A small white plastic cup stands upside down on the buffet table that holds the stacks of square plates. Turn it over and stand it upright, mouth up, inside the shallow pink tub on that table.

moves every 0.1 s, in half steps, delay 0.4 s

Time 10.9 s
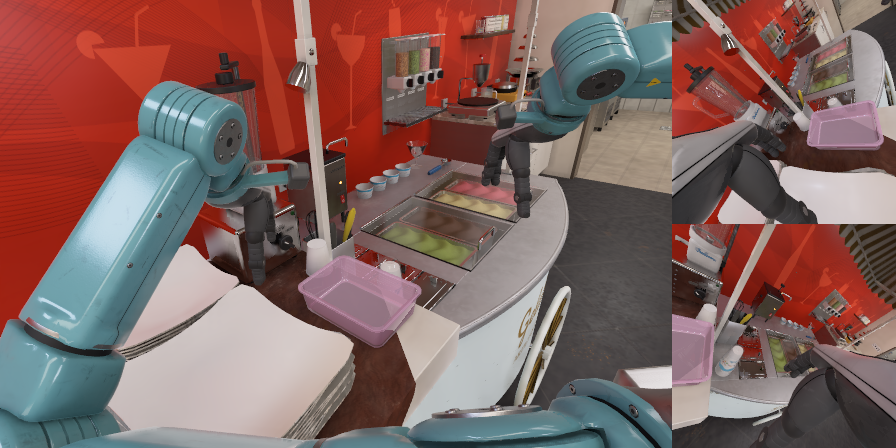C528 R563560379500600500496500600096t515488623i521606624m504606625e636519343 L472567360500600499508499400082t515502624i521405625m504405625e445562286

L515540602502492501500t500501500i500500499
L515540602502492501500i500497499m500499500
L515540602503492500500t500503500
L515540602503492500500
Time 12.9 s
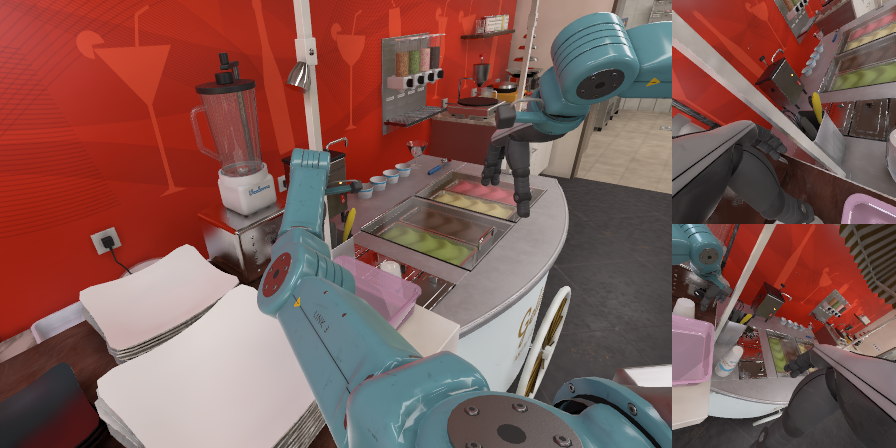C528 R563560379500600500496500600096t515488623i521606624m504606625e636519343 L483603432500600500527500404075t515498625i521408625m504408625e487568337

L493496490500512500500
L488494482500522500500
L483494476500528500500
L481494472500534500500
L481496472500536500500
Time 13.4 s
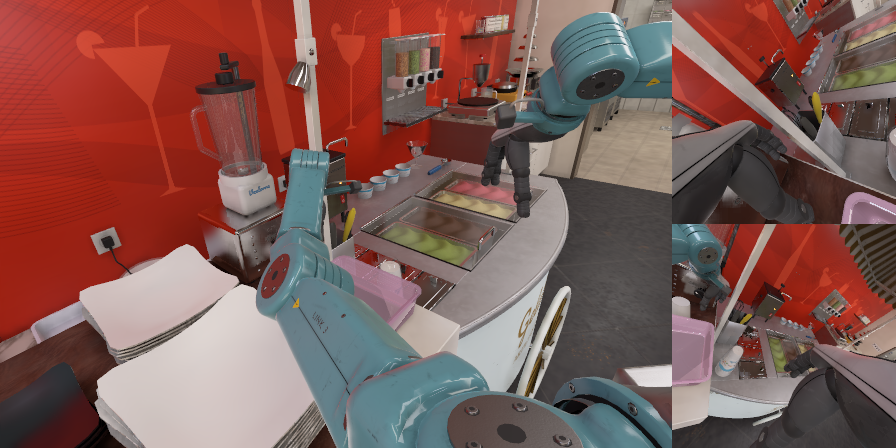C528 R563560379500600500496500600096t515488623i521606624m504606625e636519343 L482603431500600500525500403075t515498625i521408625m504408625e487568336

L481500472500536500500
L481502472500536500500
L482506474498536499500
L484506478498532499500
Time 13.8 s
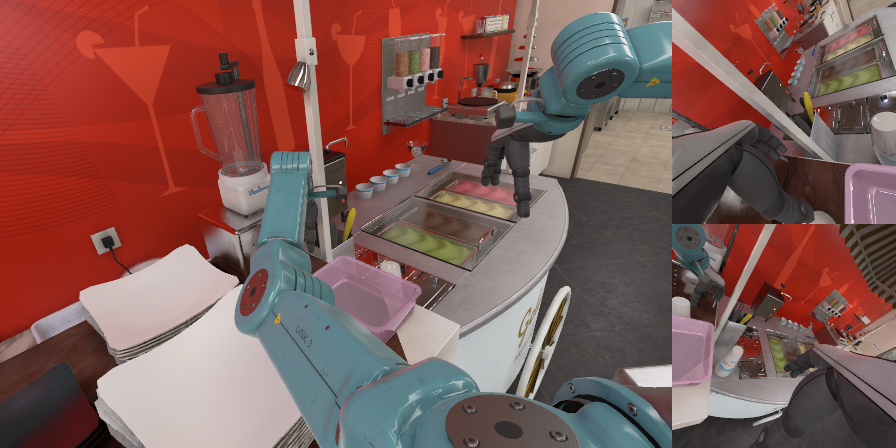C528 R563560379500600500496500600096t515488623i521606624m504606625e636519343 L478601426500600500502500400075t515498625i521408625m504408625e478571331

L487506481500528500500
L489506485500522500500
L493504490500514500500
L496502495498506499500
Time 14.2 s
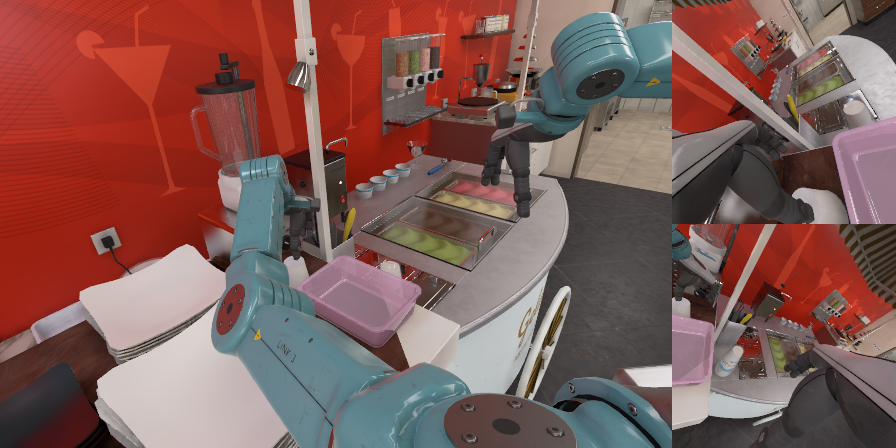C528 R562560379500600500496500600096t515488623i521606624m504606625e636519343 L475602420500600500475500403075t515498625i521408625m504408625e474571328

L500502497498502499500
hold
hold
L495512494t500499500i500503500m500502500
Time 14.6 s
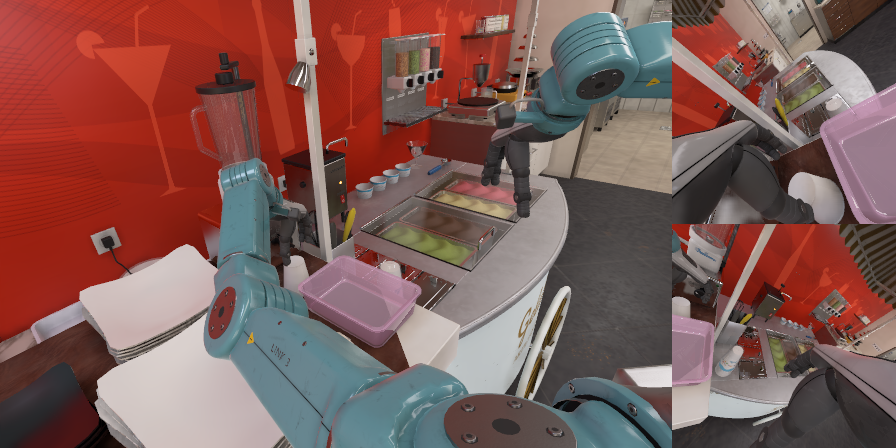C528 R563560379500600500496500600096t515488623i521606624m504606625e636519343 L472603417500600501462500408075t515498625i521408625m504408625e473571328

L491526491500502500500t500494500i500509500m500507500
L491538491t500489500i500513500m500512500
L495542494t500489500i500513500m500512500
L498534496t500490500i500512500m500512500
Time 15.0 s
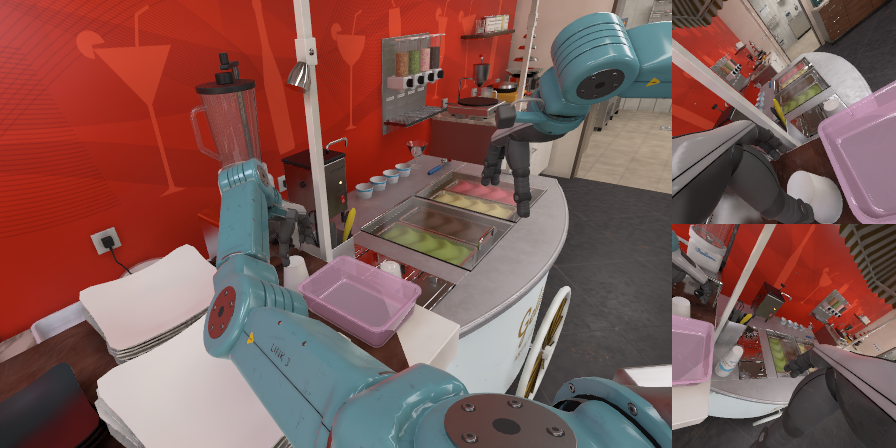C528 R563560379500600500496500600096t515488623i521606624m504606625e636519343 L472603417500600500461500408075t515498625i521408625m504408625e473571327

L500522500t500490500i500510500m500512500
Lt500491500i500504500m500505500
L500504500t500502500i500501500
Lt501497499i500503499
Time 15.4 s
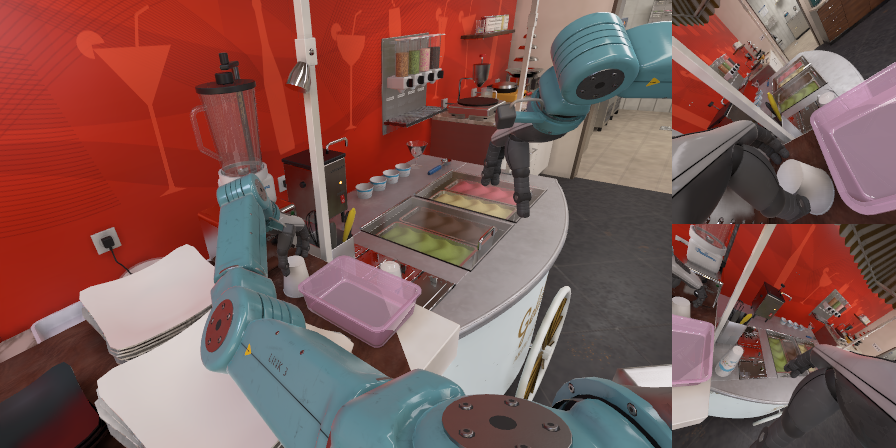C528 R562560379500600500496500600096t515488623i521606624m504606625e636519343 L471610415500600500460500408054t515489625i521421625m504419625e472574325

Lt501496499i500504499m500502499
Lt501493499i500505499m500503499
Li500504500
Rt500502501i500498501m500497500 L500498500
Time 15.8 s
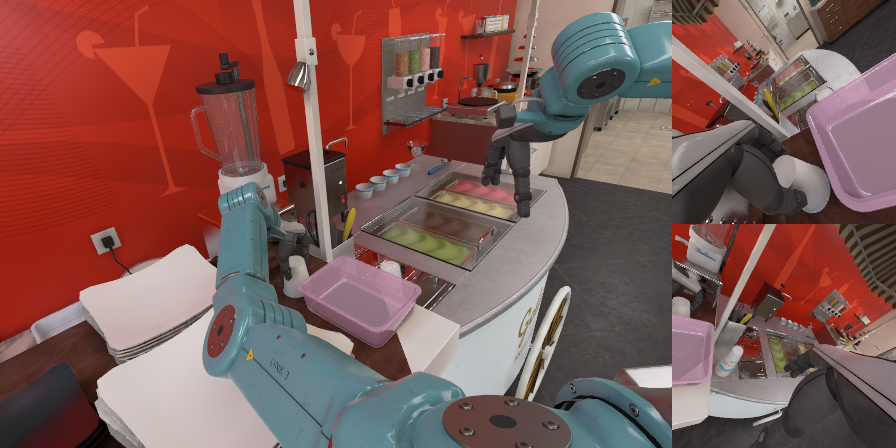C528 R563560379500600500496500600096t515488623i521606624m504606625e636519343 L471613415500600500460500408043t515484625i521426625m504427626e473575325

R498494503498500506500t500505501i500495501m500495500 L500484500
R494488508498500513500t500504501m500495500 L500466500
R489482512495500521500t500504501i500496500m500495500 L500438500
R485478514493500527500t500509502i500495501m500498500 L503414500e491456509
R484476515493502530500t500502500i500499500m500498500 L506400499496494492500
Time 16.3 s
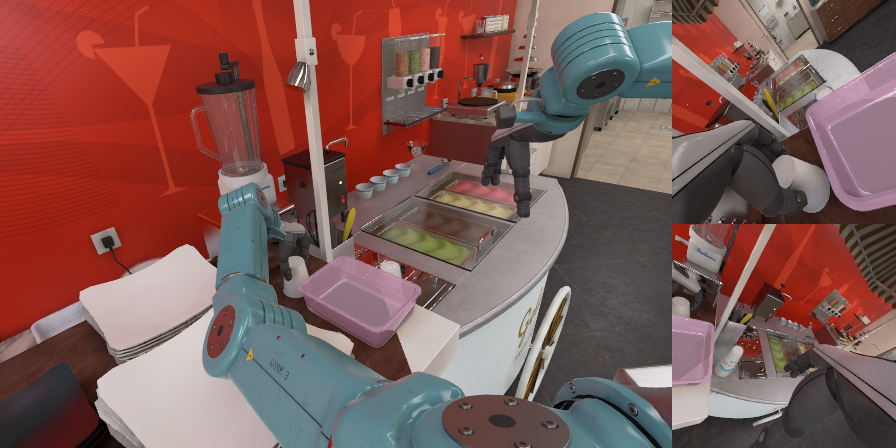C528 R562560379500600500496500600096t515489623i521604625m504605625e636519343 L471613415500600500460500408041t515484624i521428625m504428625e473575325

R484474518494502533500t500506501i500496501m500498500 L510402497493490483500
R482474519493500534500t500497499i500501500m500499500 L515412493490486473500
R482474519493500534500 L517426493491484469500
R482474519493500534500 L517438493489482467500
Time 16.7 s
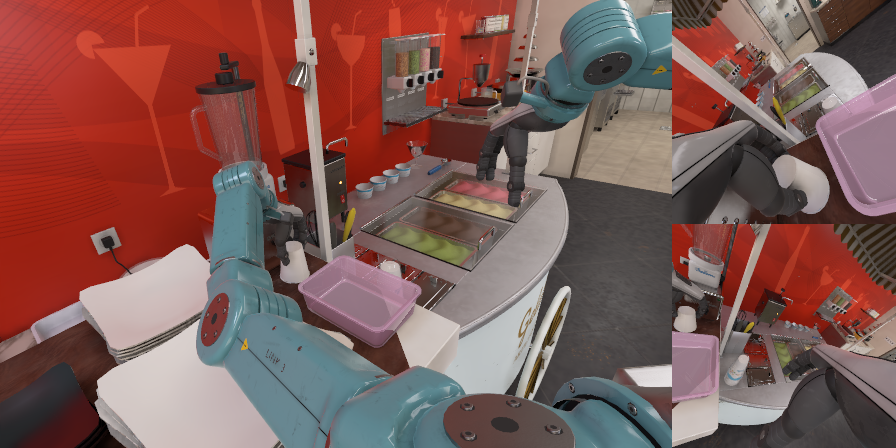C528 R559555382483598496496503600087t515497625i521598626m504600625e640521344 L471598415501600500461500408041t515484624i521428625m504428625e471567327

R482474519494500535500 L516444492489482467500
R482476519494502535500 L517448493489482467500
R482476519493502534500 L517452493489482467500
R482476519493500534500 L517454493488482469500
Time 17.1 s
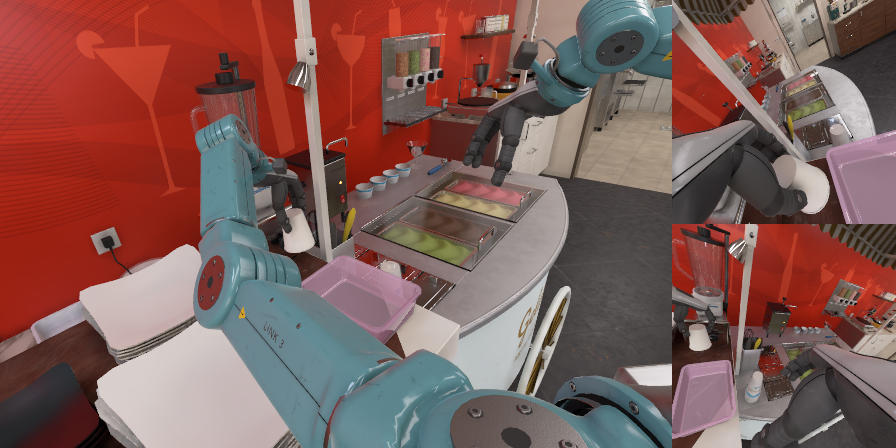C528 R554549386459591491495508600088t515496625i521598626m504598625e644526346 L475580413521598494472501404041t515484624i521428625m504428625e473558330

R480476518493500534500 L519454491489484467500
R480476518493502534500 L519454491489484467500
R480476518493502534500 L517454490489482467500
R480476518493500534500 L517454493489482467500
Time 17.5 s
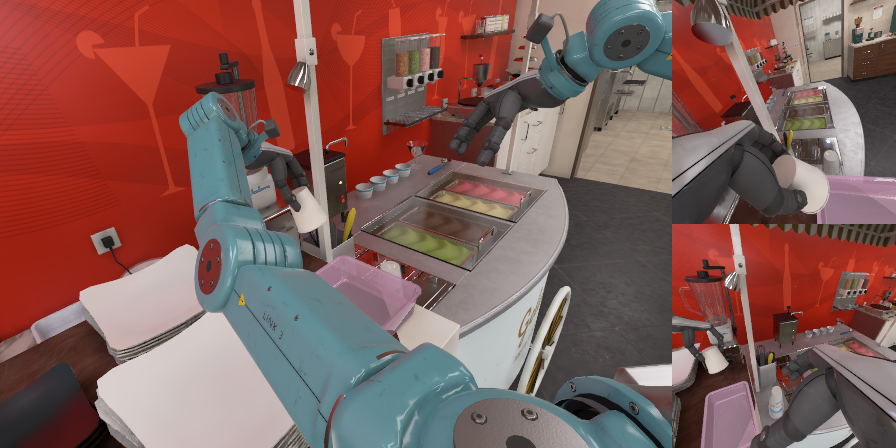C528 R550544389440579488494511599089t515495624i521598626m504598625e645530347 L479570412542590491483498401041t515484624i521428625m504428625e473555331

R480476518493500534500 L519456491489482467500
R480478518494502533500 L519456491488482469500
R480478518494502533500 L518456488489484467500
R478476516493500534500 L520456490489484467500
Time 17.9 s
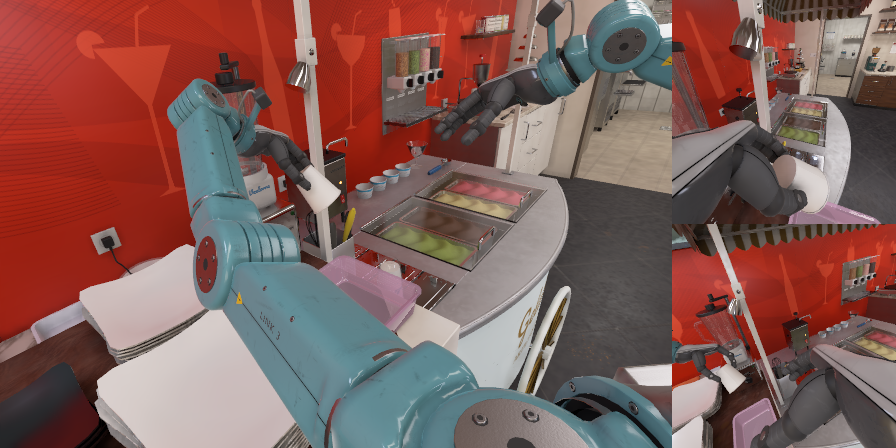C528 R544537393420558484491515598089t515495624i521598626m504598625e646537348 L485558410566574491497491400041t515484624i521428625m504428625e473553330

R478478516493500534500 L520456490489482467500
R477478518493502534500 L519456491489482467500
R477478518493502534500 L520456490489482467500e491520491
R477476515493500534500 L520456490489482467500
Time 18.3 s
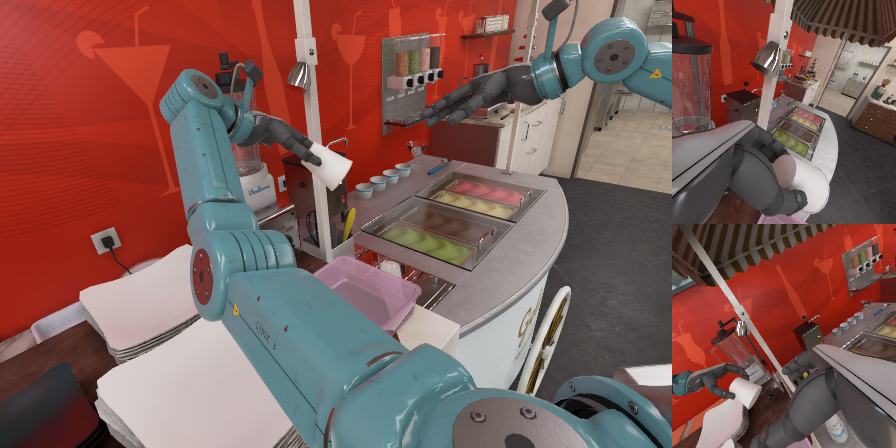C528 R540531397408536482487517598089t515495624i521598626m504598625e644543349 L489547408583556495506482402041t515484624i521428625m504428625e472557329

R477478515493500534500 L520456490489482467500
R476476517493502534500 L523456489487484466500
R477478518493502534500 L523456489487484466500
R477478518493502534500 L523456489489482467500
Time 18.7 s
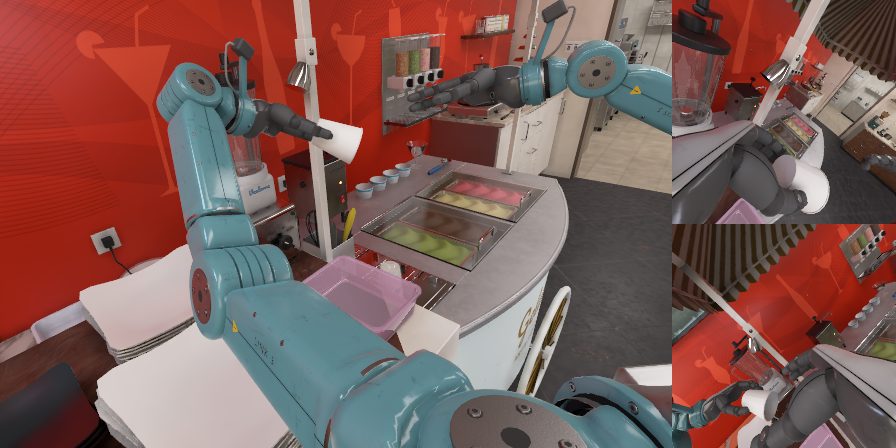C528 R535526400403514481483518597089t515495624i521598626m504598625e641548350 L494538406593537503513473405041t515484624i521428625m504428625e471560328

R478480516494502533500 L521458491491482469500
R479482515495500528500 L519462491491486471500
R483484513495500524500 L516468492492488474500
R486488509494502518500e476504495 L513476492494490481500
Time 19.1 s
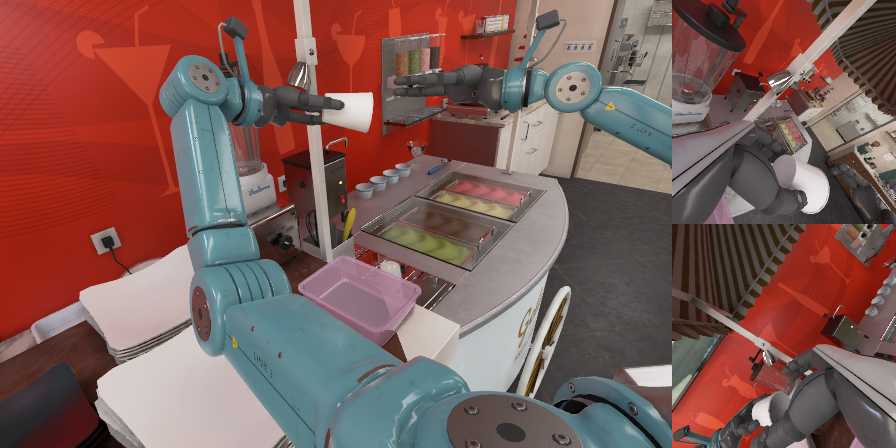C528 R529519405403485481478519596089t515495624i521598626m504598625e632555350 L499526404598511515518459410041t515484624i521428625m504428625e471566327

R490492507496502512500e485498497 L511484495497494488500
R495496504500500507500e491498499
Re498500499
hold
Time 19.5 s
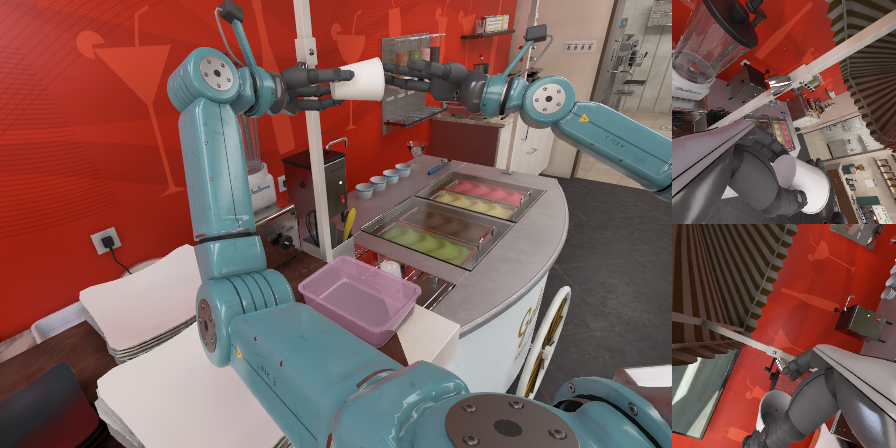C528 R526515407408465482475518595089t515495624i521598626m504598625e625558349 L503518402597493525518450415041t515484624i521428625m504428625e471569327

L500498500
R498500499t500503500i500499500m500497500
R489502495499502502500t500508500i500493499m500492500 Lt500494499i499505499m500501500
R478504489t500512500i500490499m500488500
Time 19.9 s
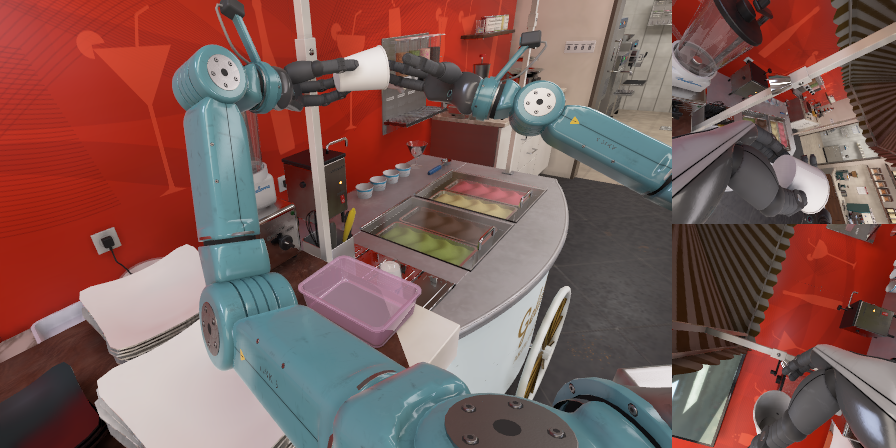C528 R525514408410461483474518595089t515495624i521598626m504598625e624557348 L504516402596490527518449416041t515484624i521428625m504428625e472569327

R469504485499502502500t500511500i500490500m500488500e493472503
R465504487t500511500i500489500m500488500e491468499
R474502491t500511500i500487500m500488500e491472499
R481504496t500498500i500489500m500490500e490482497
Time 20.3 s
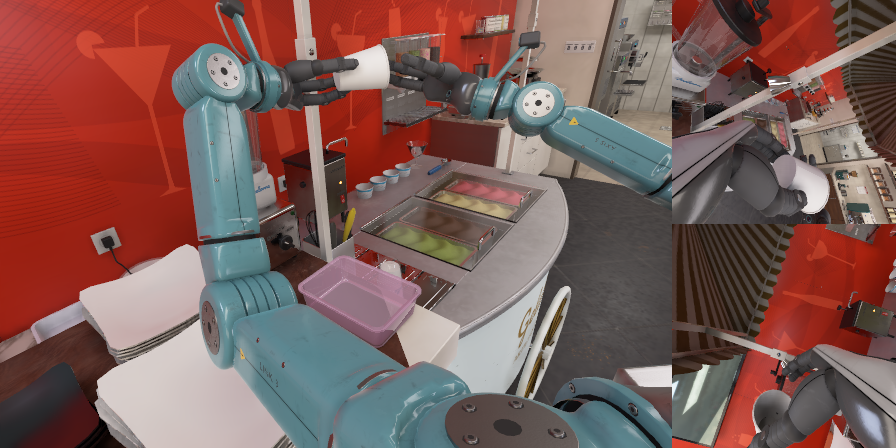C528 R524514408410461484475518595082t515498625i521596626m504595625e623557348 L504516402596490527518449416041t515484624i521428625m504428625e472569327

Ri500501500m500499500e494492498 L500500500
Rt500504500i500501500
Rt500508500i500499500m500501500
hold
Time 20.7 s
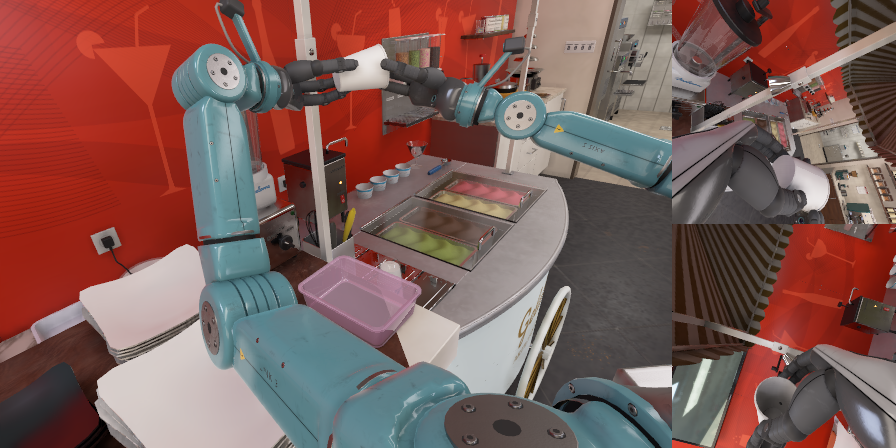C528 R517515405410460485476518595055t515511625i521581625m504580625e622552348 L504516402596490527518449416041t515484624i521428625m504428625e472569327

R500500500t500506499i500496499m500497499
Rt500506499i500496499
Rt500507499i500495499
Ri500496500m500498500 Lt501496500i500503499
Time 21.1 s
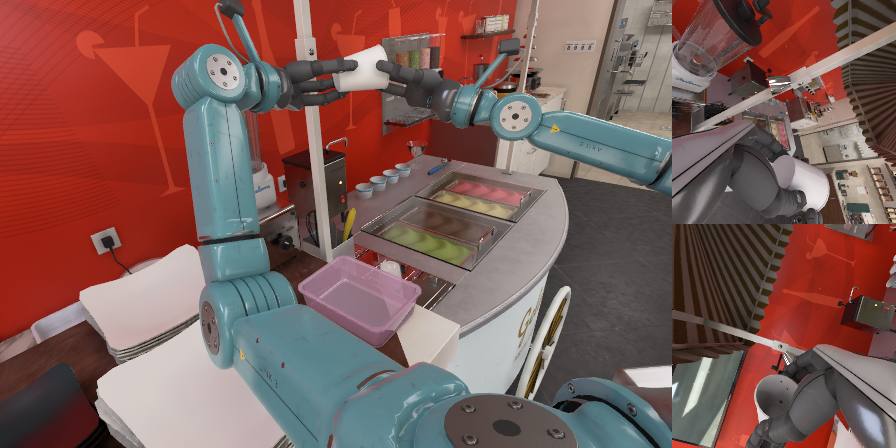C528 R516515405410460485476518595053t516511625i521579626m504578625e621551348 L504516402596490527518449416041t515483624i521428625m504428625e472569327

Lt500499500i500501500m500501500
Lt500501500i500499500m500499500
Lt500501500i500498500m500498500
Lt500502500i500498500m500497500
Lt500503500i500498500m500497500
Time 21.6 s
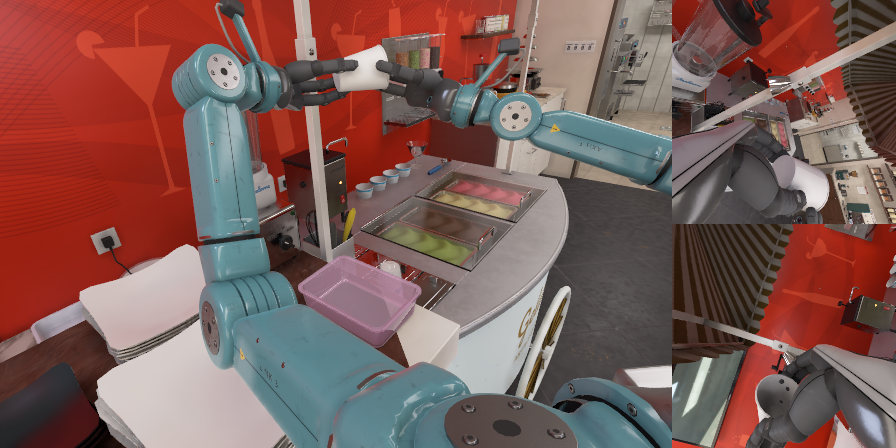C528 R516515405410460485476518595051t516512624i521578625m504577625e621550348 L504516402596490527518449416040t515483624i521428625m504428625e472569327

Lt500506500i500493500m500493500
Lt500504500i500492500m500493500
Lt501501500
hold
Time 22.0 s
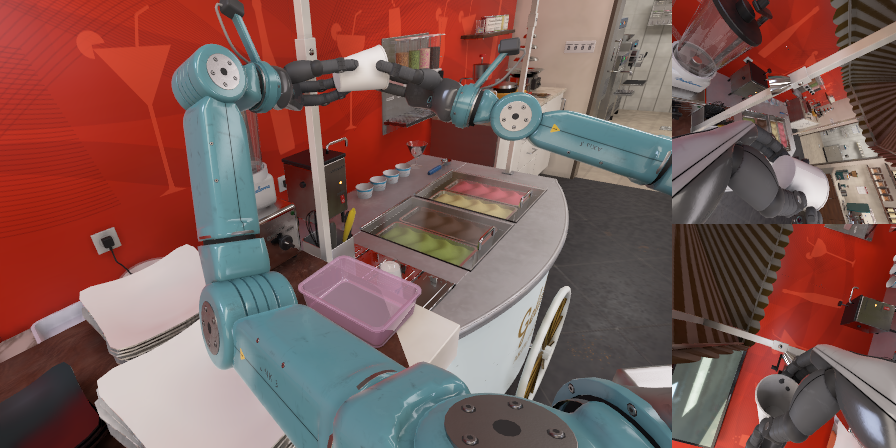C528 R516515405410460485476518595051t515512624i521578625m504577625e621550348 L504516402596490527518449416045t514485624i521426625m504426625e472569327

L498500499m500499500
L488502496
L473502493
R507506500502500497500 L455502487
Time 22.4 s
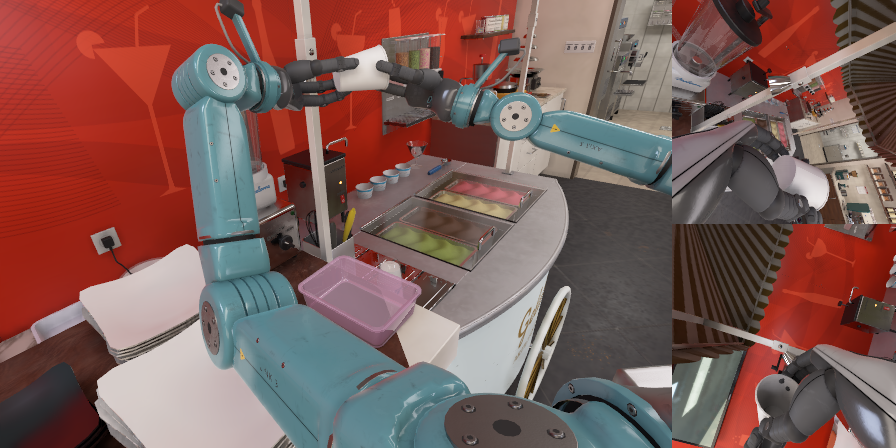C528 R516515405410460485476518595051t515512624i521578625m504577625e621550348 L504516402596490527518449416056t515489624i521418625m504418625e472569327

R513514502504498491500 L441498482
R511528498507496483500 L443488483
R507540493512496477500e522504504 L453476486
R503550490514496471500e524492505 L470476491
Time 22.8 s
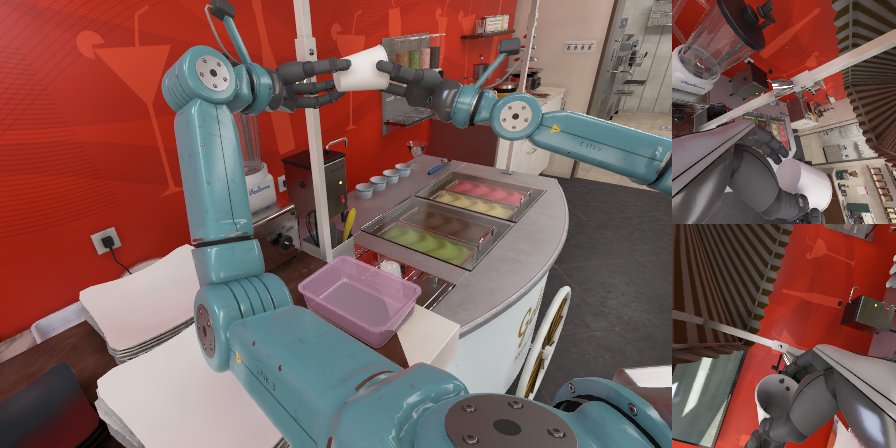C528 R517515405409461484476518595051t515512624i521578625m504577625e622550348 L498516400596490527518449416056t515489624i521418625m504418625e470568325

R498554486516494467500e515494503 L482482494
R493558485515492466500
R491556486515492466500 L497498500
R491558486515494466500
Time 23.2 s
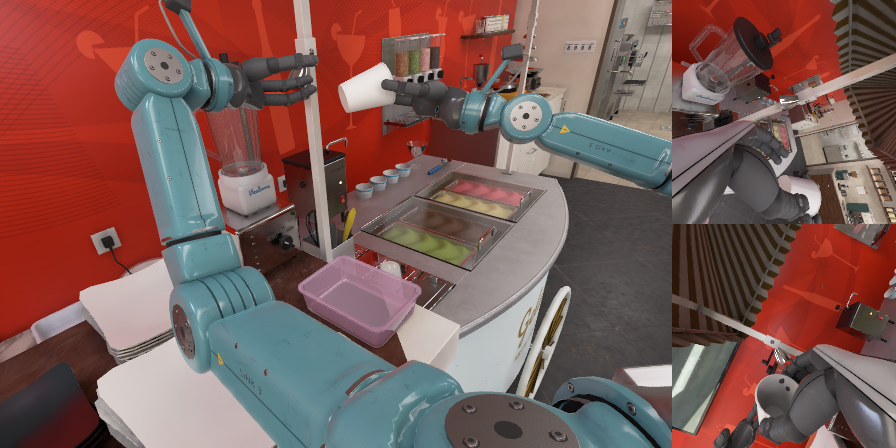C528 R518523404405475480476515596051t515512624i521578625m504577625e624553349 L488513398596489527518449416056t515489624i521418625m504418625e467565324

R491558486515494466500
R491556486516494467500
R489556485516494467500e493478500
R489558485516494465500e492472497
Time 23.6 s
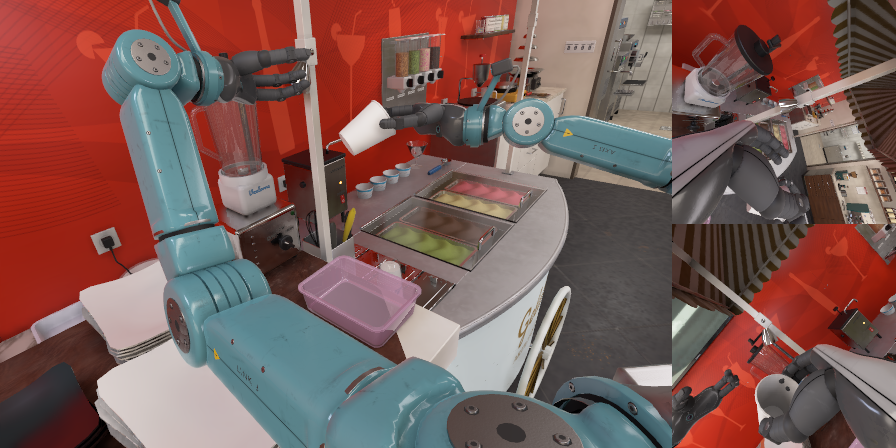C528 R516538400404505474474510596051t515512624i521578625m504577625e627551349 L487511397596490527518449416056t515489624i521418625m504418625e466562323

R489556485516494465500e489474495
R489556485515494466500e485480494
R489558485515494466500
R488558486515494466500
